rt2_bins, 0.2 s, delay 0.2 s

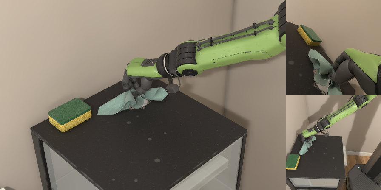R 489 -532 18, 25 -25 -93, 89 -33 33, 0, tips 18 41 123, 21 57 125, 5 49 127, -12 47 122. Camera 404 523 768, 4 -81 -58, -100 -4 -2

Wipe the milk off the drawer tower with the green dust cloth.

0 132 110 128 128 129 116 255 128 128 128 128 128 128 128 128 128 128 128 128
